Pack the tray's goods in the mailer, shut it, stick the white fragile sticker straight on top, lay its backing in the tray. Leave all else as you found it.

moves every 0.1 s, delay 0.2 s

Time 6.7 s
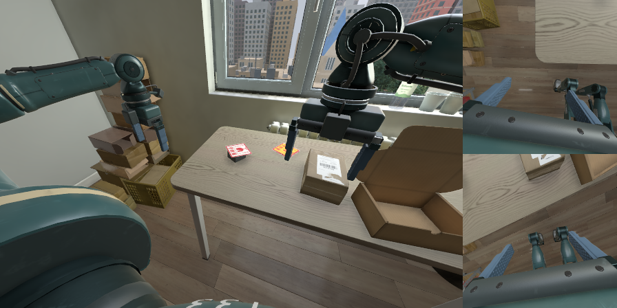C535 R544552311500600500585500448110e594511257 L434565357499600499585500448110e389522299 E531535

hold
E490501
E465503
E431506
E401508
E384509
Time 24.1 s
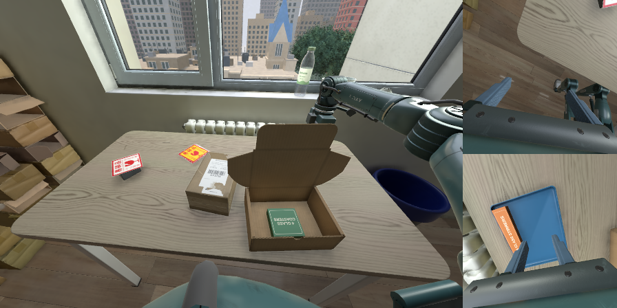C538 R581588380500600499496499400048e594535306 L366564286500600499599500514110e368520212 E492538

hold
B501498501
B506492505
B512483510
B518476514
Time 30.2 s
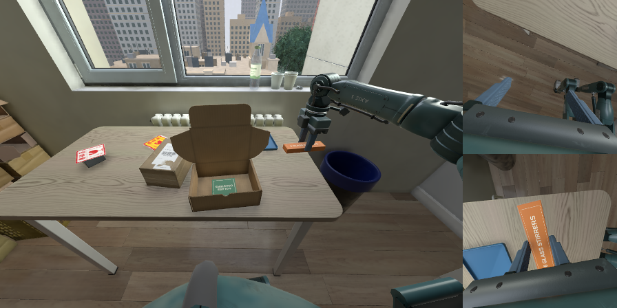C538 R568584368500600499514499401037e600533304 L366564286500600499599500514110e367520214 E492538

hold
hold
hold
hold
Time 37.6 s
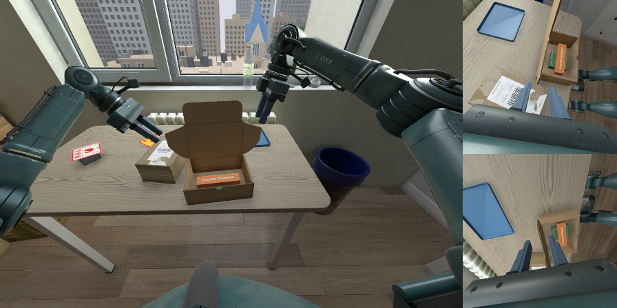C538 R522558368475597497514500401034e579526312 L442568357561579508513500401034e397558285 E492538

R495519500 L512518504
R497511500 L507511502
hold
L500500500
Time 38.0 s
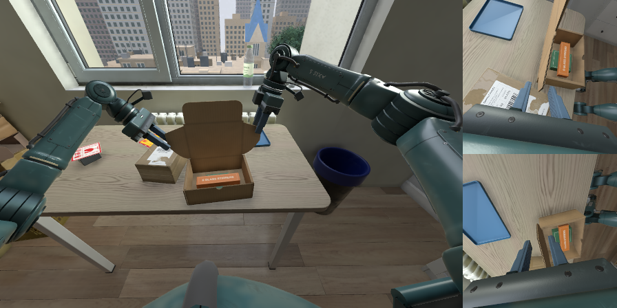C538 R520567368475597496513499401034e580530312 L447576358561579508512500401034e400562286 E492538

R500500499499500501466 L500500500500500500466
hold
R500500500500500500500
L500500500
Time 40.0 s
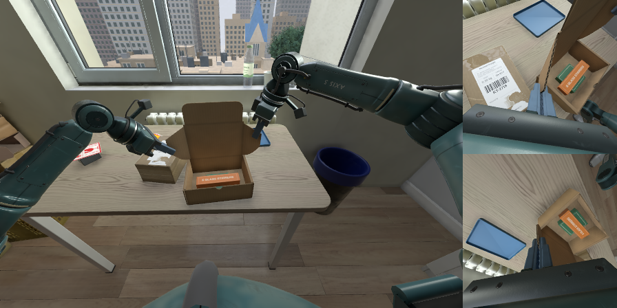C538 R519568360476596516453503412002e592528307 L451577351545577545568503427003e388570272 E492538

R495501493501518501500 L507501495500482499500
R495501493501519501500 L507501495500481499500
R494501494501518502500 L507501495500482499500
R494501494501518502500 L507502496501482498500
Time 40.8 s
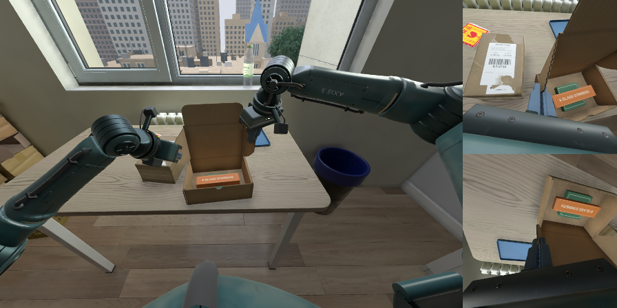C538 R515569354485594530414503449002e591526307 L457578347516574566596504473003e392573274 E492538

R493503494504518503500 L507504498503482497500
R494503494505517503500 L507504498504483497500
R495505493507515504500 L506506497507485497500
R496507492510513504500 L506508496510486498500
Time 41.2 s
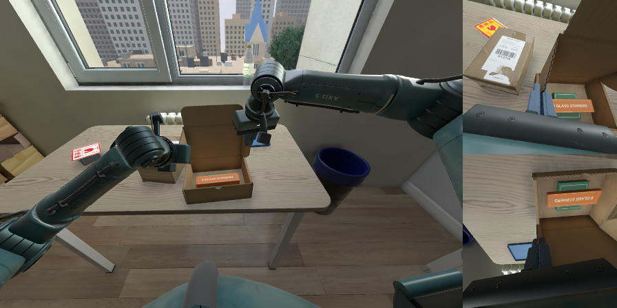C538 R512570352491592539403502474002e589523307 L460579345499569572600502499003e399576278 E492538

R498509490513510504500 L504509495513490499500
R499511489515506504500 L502511494515494499500e498512489
R501513489516503503500 L501512494516497500500e492511485
R502514489517501502500 L500512494517499501500
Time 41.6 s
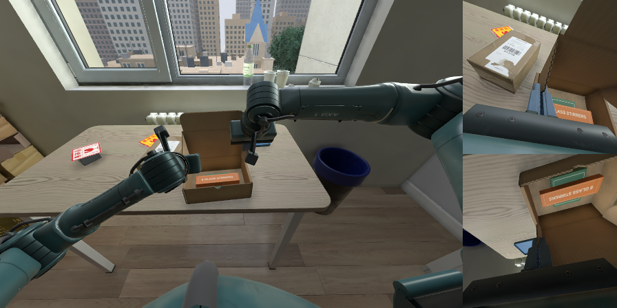C538 R510573348494583555401499490002e588523308 L463582343487555583599499515003e404581278 E492538

R503515490517499501500 L499512495516501503500
R503514491516498501518 L498511495515502503500
R502509495509499501500 L499507497509502502500
R500503498 L500503499503501500500
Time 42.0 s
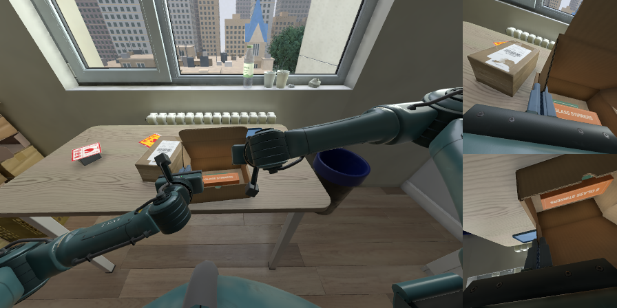C538 R511578343491565575401499489002e590528308 L463587341486531594599499515003e400586271 E492538

hold
R500499498
R502491490500499499500
R504482482500498498500e505485495
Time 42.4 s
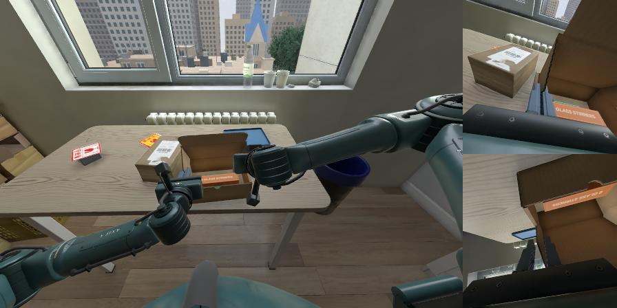C538 R511580342490562578401498488020e590530308 L462588341487526596599499514003e399588268 E492538

R509477483498494495500
R514476489497489492500
R516476494496486490500
R516475496496486489500
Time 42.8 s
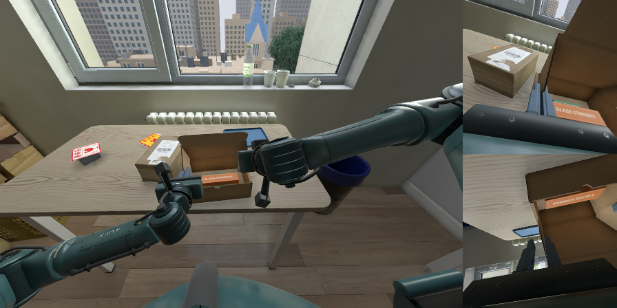C538 R514572336488563577402503482020e593525306 L463587341487526596599499514003e399588268 E492538

R511473501496486489500
R506470508496485489500e514486484
R501467514496485489500e505483489
R496466517496485489500
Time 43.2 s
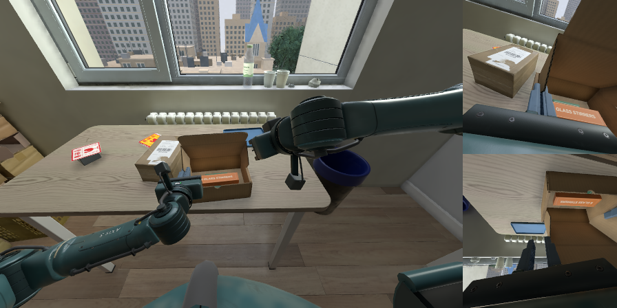C538 R519562335484569571408515464020e604519296 L462587341487526596599499514003e398588268 E492538

R491469517496485489500
R487475515496485489523
R480487510496485489500
R472499506496485489500
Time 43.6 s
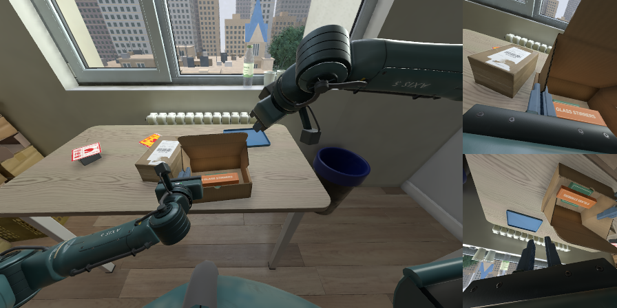C538 R518547342480577561424527441020e603513294 L462588341487526596599500514003e398588268 E492538

R467506504497485489500
R467508503497485489500
R470509499496485489500
R473509495496485489500e471494510
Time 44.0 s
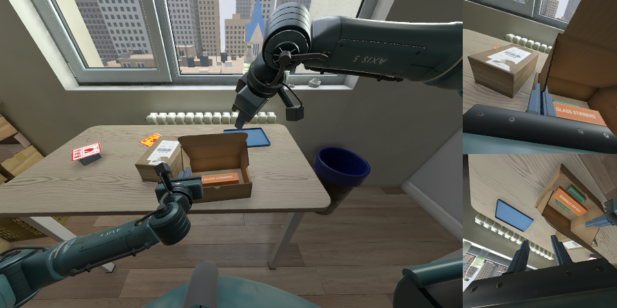C538 R506547345481583552444534425043e592509300 L463588341487526596599500514003e399588268 E492538

R477510491496485489500e475495508
R481510489497485490500e478497507
R485513488496485490500
R487515488496485489500
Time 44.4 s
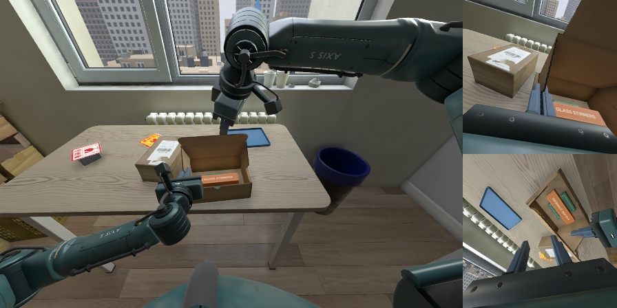C538 R496550343484588544465537414043e579507305 L463588341487526596599499514003e399588268 E492538

R489517489496485489500 L500499500
R491519491496486490500
R492522494496486490500
R493522497496486490500
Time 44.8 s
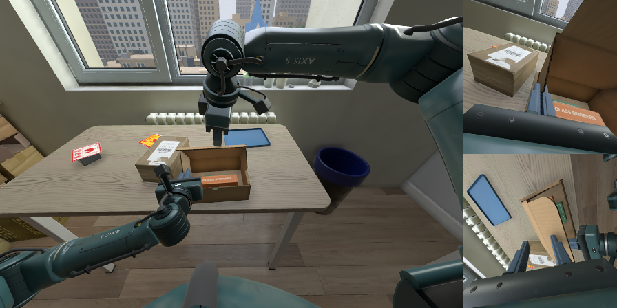C538 R490556338491593536494535407042e571507308 L462589340487526596599498514003e398588267 E492538

R495515499498491494500
hold
R499503500
hold
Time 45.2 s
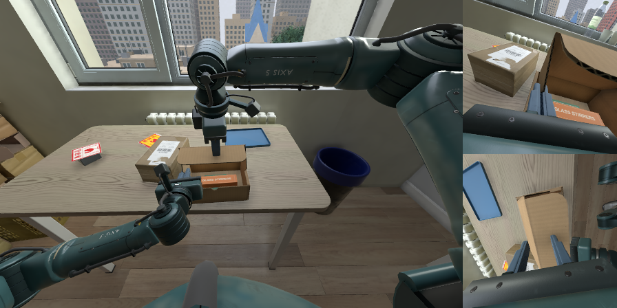C538 R488563337497595530513530406043e565510310 L462589340487527595599498514003e398588267 E492538

L501498500501501501518
hold
hold
hold
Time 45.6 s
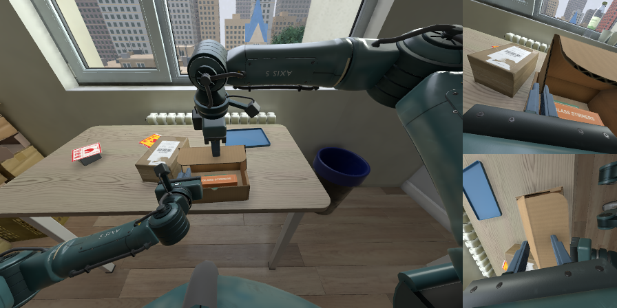C538 R488563337496595530513530406043e565510310 L462588341487526596599498514010e398588268 E492538

L500501498
L499500489500501500500
L498499479500503500500
L498498474501504501500e487498489
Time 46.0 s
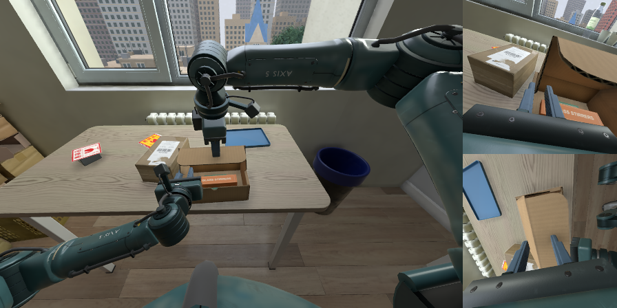C538 R488563336496595530513530406043e565510310 L462588340488526596599499513021e398588268 E492538

L493498476500504501500
L477499488496504499500
L462500501492505497480
L467498512489506495500
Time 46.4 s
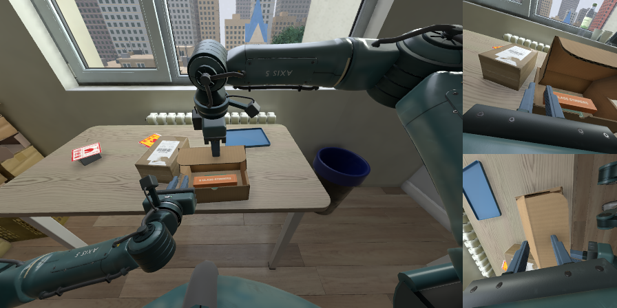C538 R488563336496595530513530406043e565510310 L460587330493526596600499507021e393587263 E492538

L480495518486507494500e477466493
L490493523484507494500e486469505
R499502501 L494493525484507493500
R498506499501502501500 L497493525484507493500
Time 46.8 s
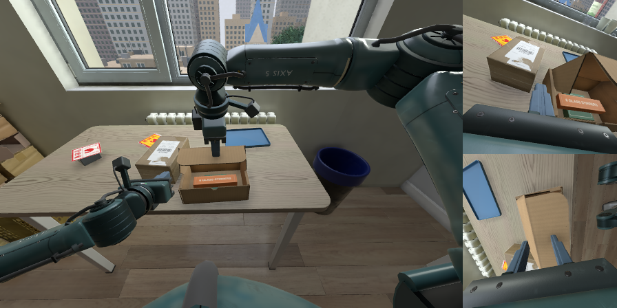C538 R488563336496595530513530406044e565510310 L448586335504543590600493499000e379574255 E492538

R496511497501503501500 L498493524483507493500
R495513495501504501500 L500493525483508493500
R496513494 L504494526483508493500
R497513494501503501500 L512499527484508493500
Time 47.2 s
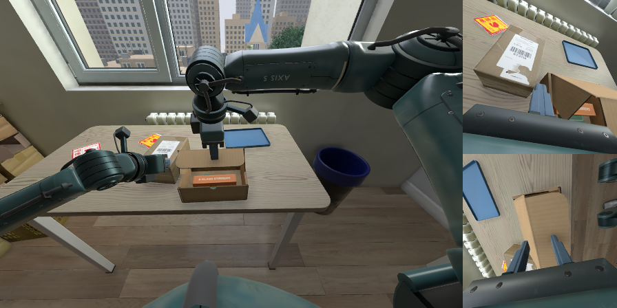C538 R487565335496595530511531405043e564510311 L446583346517562576598482493000e377565260 E492538

R497513494 L520502529484508493500
R498513494 L525505530483507493500
R499511493500501500500 L527506529483507493500
R500507496 L528508524484507493500
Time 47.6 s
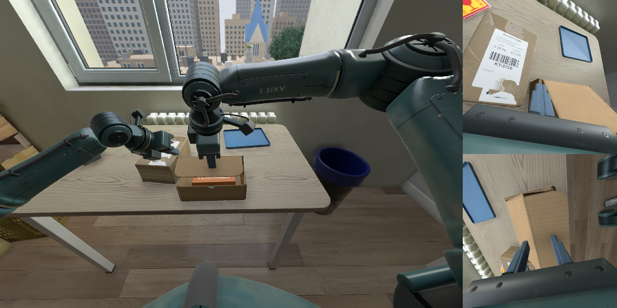C538 R486570333497595531508531405043e562512311 L451582357530574559595471488000e384561272 E492538

L529510518485507494500
L530514510486506494500
L531517504486506494500
L531518501486506494500
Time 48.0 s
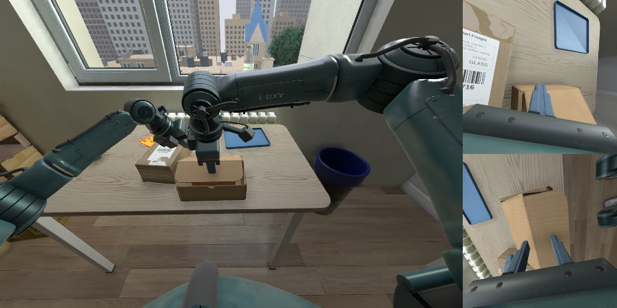C538 R486573330498595531507531405043e562512312 L463585367543583536590459486000e399560286 E492538

L531517500486506494500
L531517500486506494500
L529516500487506495500
L518511500492504497500
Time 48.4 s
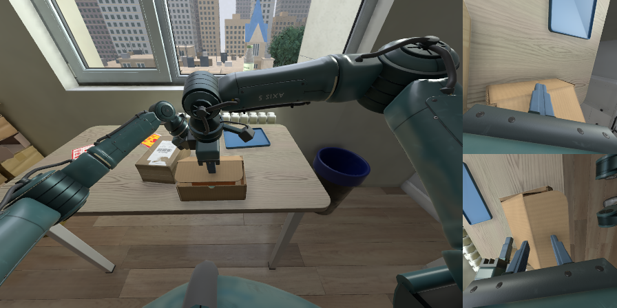C538 R486573331497595531507531405043e562513312 L478593367554583511584447489000e414561294 E492538

L507505500
hold
hold
hold
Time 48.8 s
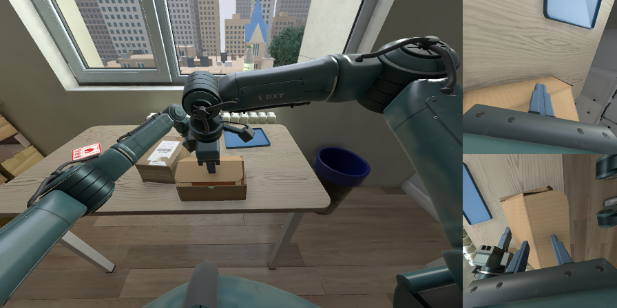C538 R486573330497595531507531405043e562513312 L485597367558582500581442490000e426560297 E492538

R499503504500501501500 L501503499499503500500
R500506508500503500500 L503504498499505500500
R500511514501504500500
R500516517501504500500 L502503498
R500520516 L501502498499501500500
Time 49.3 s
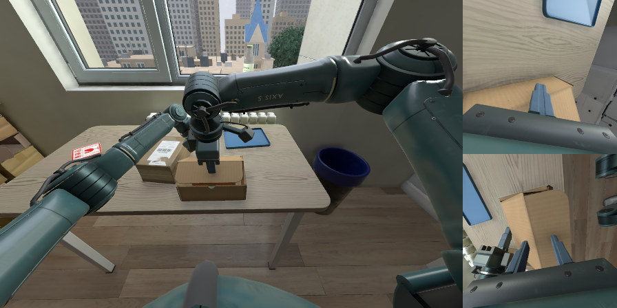C538 R485573332498595530505530405044e562513312 L485597367558581498581442488000e428559298 E492538

R500521513
R501522505e498506502
R501521497502500500532
R501516494
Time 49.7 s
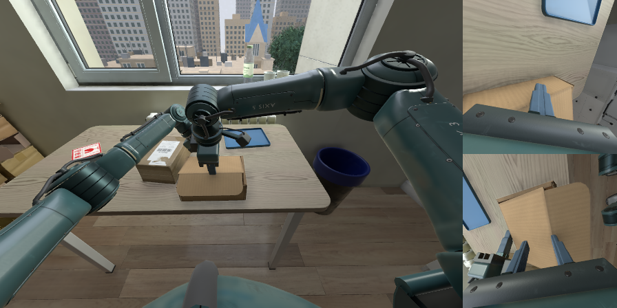C538 R485580336499595530502530405044e560517313 L485597367558581497581442487000e428559298 E492538

R500511491
R500507491
R500507491
R500507493
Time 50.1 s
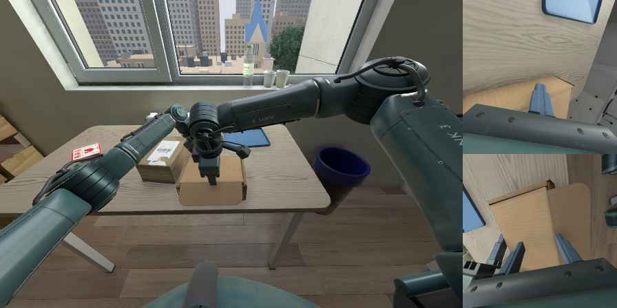C538 R486586335499595531502531405062e560518314 L485598367558581497581442487000e428559298 E492538

R500507494
R500507496
R500508498
R500511499
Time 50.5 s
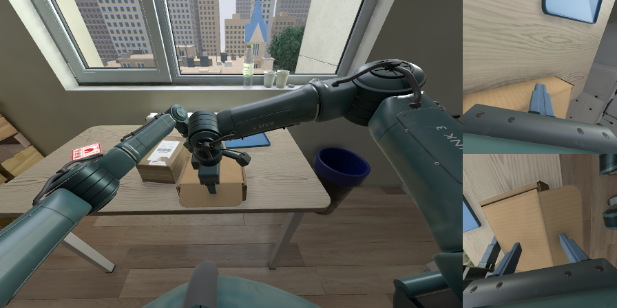C538 R486589331499595531502531405076e560519314 L485598367558581497581442487000e428559298 E492538

R500513498
R500515498
R500514499
R500510501
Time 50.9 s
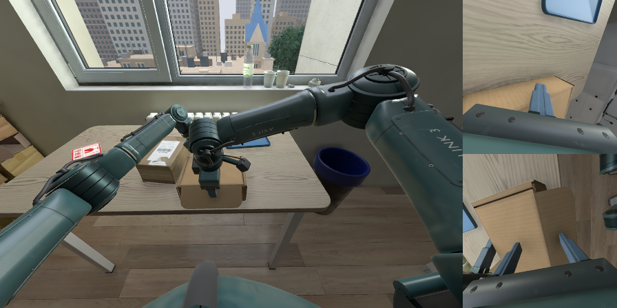C538 R486593330499595531502531405076e559521315 L485598367558582497581442487000e428559298 E492538

hold
hold
R500505501501500500500
R500502502503500500500
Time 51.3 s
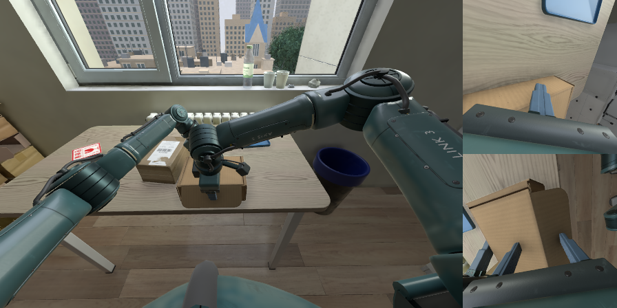C538 R485595330499595532502532405077e559522315 L485598367558582497581442487000e428559298 E492538

R500499502505500500500
R500496504507500500500
R500495506507501501500
R500494508507501501500
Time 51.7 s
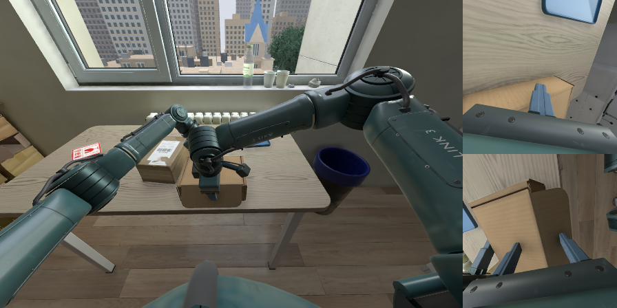C538 R486594330499593536502536407077e558521315 L485598367558582497581442487000e428559298 E492538

R500494508506500500500
R500493508
R500491508
R500490508
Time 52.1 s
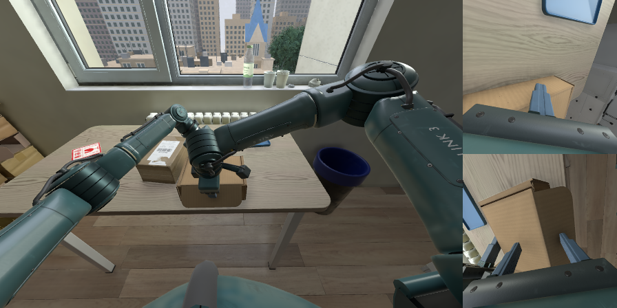C538 R485592331499590543502543410078e558519314 L485598367558582497581442487000e428559298 E492538

R500489507499500500500
R501490507498500500500
R501490506497500500500
R500491504497500500500
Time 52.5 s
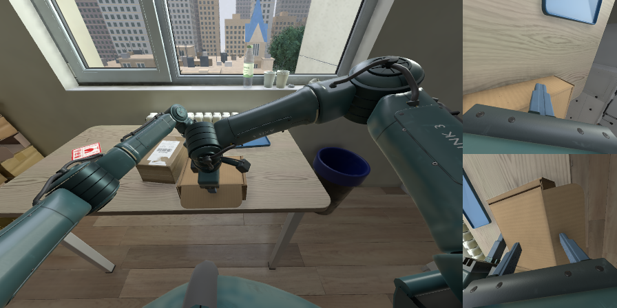C538 R485589333499590544502544410077e558518314 L485598367558582497581442487000e428559298 E492538

R499493503
hold
R500500500
hold
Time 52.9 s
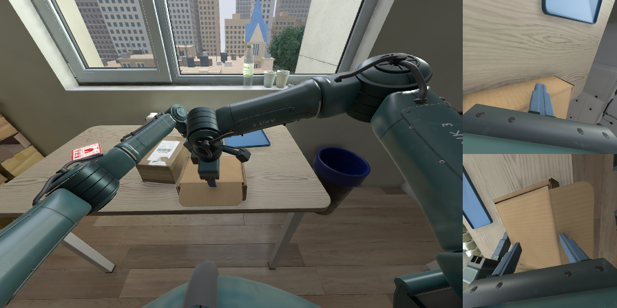C538 R485585335499592539502539408076e559517313 L485598367558581497581442487000e428559298 E492538

hold
hold
R503502488507500501460
R506504476514499502460
R507505471518499503460
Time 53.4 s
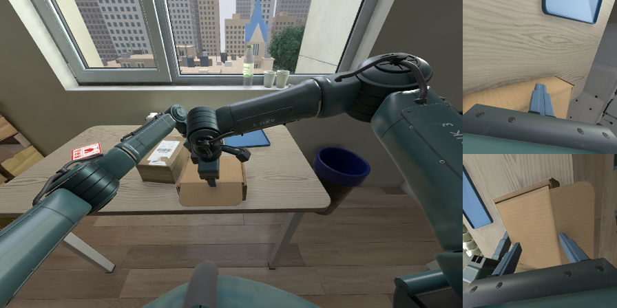C538 R486585335499591541502541409076e560517313 L486598367558581497581442487000e428559298 E492538

R507505471518499502467e486490497
R507506471518499502500
R507508470517499502500
R507511470517499502500
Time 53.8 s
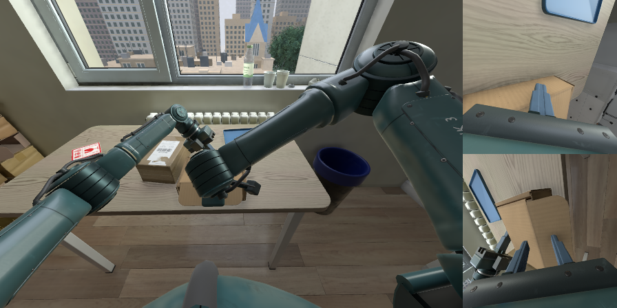C538 R489587323495578562502562422040e557514312 L485598367558581497581442487000e428559298 E492538

R506513473517499502500
R503512488514499501500
R501510504510500501500
R500506513507500500500
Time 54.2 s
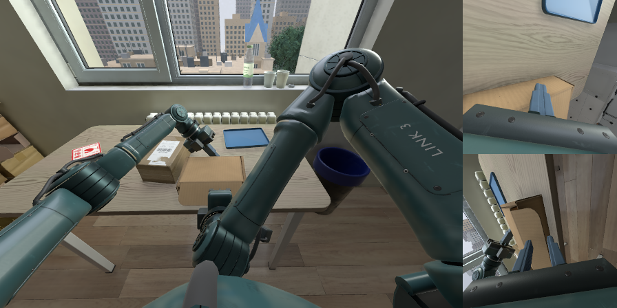C538 R491592311491560580501580440030e542516312 L486598367558582497581442487000e428559298 E492538

R499500515507500500500
R499492515507500500500
R499487513507500500500
R500484511507501500500
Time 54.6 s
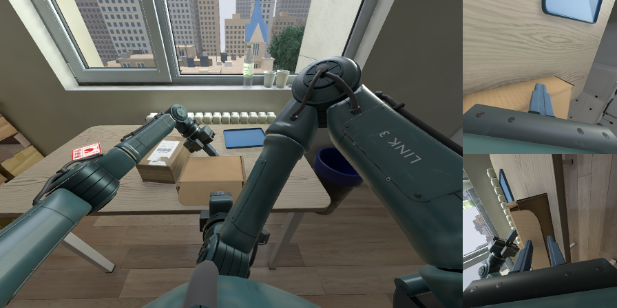C538 R491594315491551585501586449030e536519312 L486598367558582497581442487000e428559298 E492538

R500484509507501500500
R499483509507500500500e499487495
R499483509506500500500e496481491
R500484509505500500500e496477489
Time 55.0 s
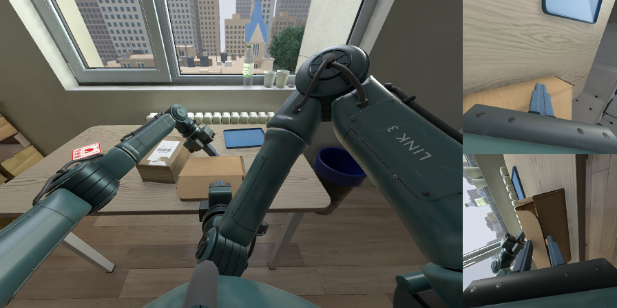C538 R491587321491541591501591459030e537515310 L486598367558581497581442487000e428559298 E492538

R500485510504500500500e500480491
R500487511
R500489512
R500493508
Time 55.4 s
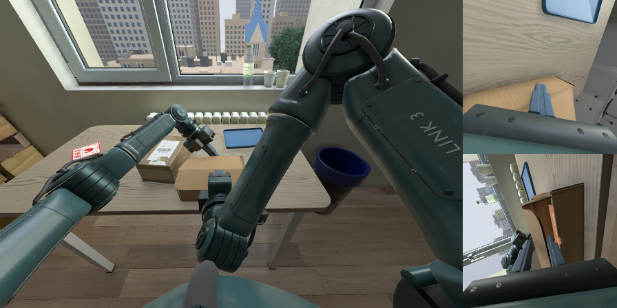C538 R491580325491535593501594465030e536507307 L486597367558581497581442487000e428559298 E492538

hold
hold
hold
hold
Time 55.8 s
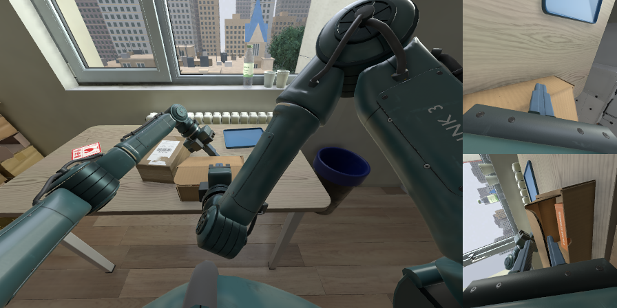C538 R491577328491535593501594465030e539504306 L485597367558581497581442487000e428559298 E492538

hold
hold
R500501499
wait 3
R500501495493501500500
R500502489486501499500
R501502486483501498500
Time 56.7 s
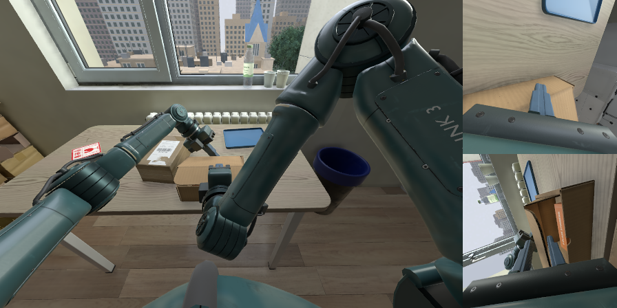C538 R491578327491535593501594465030e538504306 L485597367558581497581442487000e428559298 E492538

R501502486483501498494
R501500487483501499500
R500499489482501500500
R500499490482500500500
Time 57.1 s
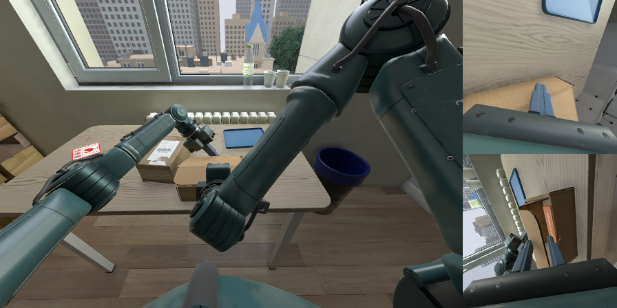C538 R491579322494555584502584445026e546502306 L485597367558581497581442487000e428559298 E492538

R501498491483500499491
R501497492483500499500e520499500
R501498494484500500500e519500500
R500499497489500500500
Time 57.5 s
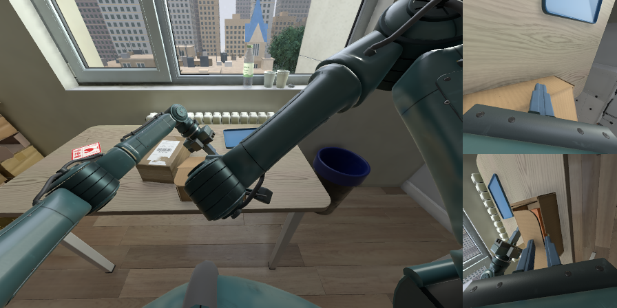C538 R491578318495574567502567426019e556502307 L485597367558581497581442487000e428559298 E492538

hold
R500500499
R500500499500500501500
R500500500
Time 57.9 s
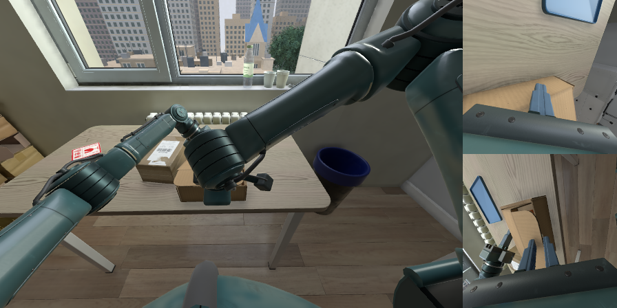C538 R491577316495584554502555416016e560502307 L485598367558582497581442487000e428559298 E492538

hold
hold
hold
hold
hold
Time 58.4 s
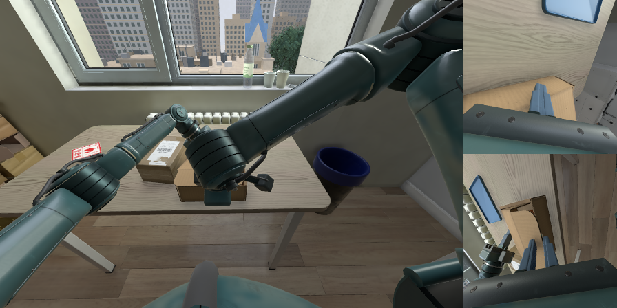C538 R491577316495584554502555416015e561502307 L485598367558581497581442487000e428559298 E492538

hold
R499505500501500500500
R499509501503500500500
R499509501505500499500
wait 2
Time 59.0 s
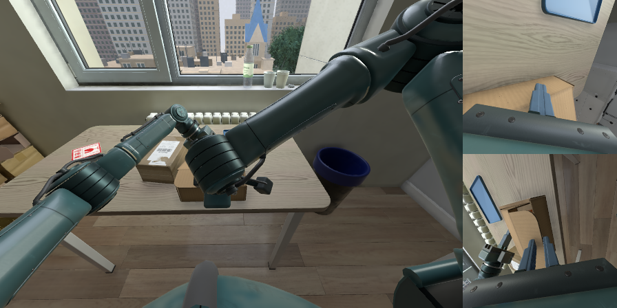C538 R491579316495583556502556417016e559503307 L485598367558582497581442487000e428559298 E492538

hold
R501504502508500500500
R502508503515500501500
R503510504518500501500
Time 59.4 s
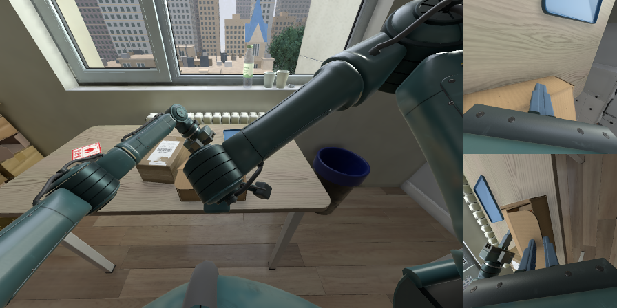C538 R491580316496581559502559419016e557503307 L485598367558582497581442487000e428559298 E492538

R503510504518500501500
R502510504518500501500
R501510504518501500500
R501510506518501500500
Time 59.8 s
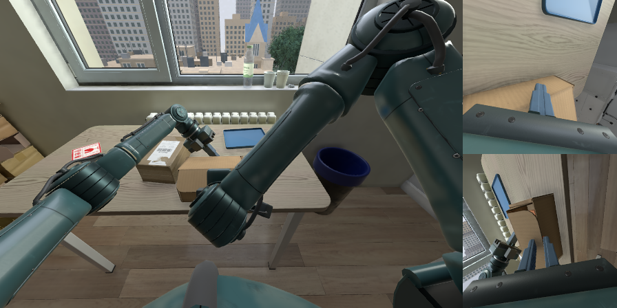C538 R492584317494564577502577436016e547504308 L485598367558582497581442487000e428559298 E492538

R500509508518500501500
R500506510516500501500
R500503513514500500500
R500499516510500500500
